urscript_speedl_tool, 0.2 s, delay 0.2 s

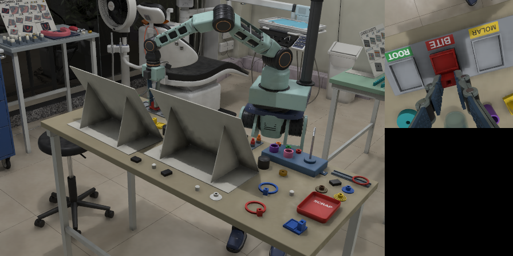R -165 762 1967, 0 100 1, 75 0 -66, 23. Base. Camera 1676, 1 41 91, 100 -3 0

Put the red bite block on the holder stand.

speedl(in_tool([0.002, -0.003, 0.013, 0.00, 0.00, 0.00]), a=5)
rq_move(232)
set_base([0.000, 0.000, 0.00])
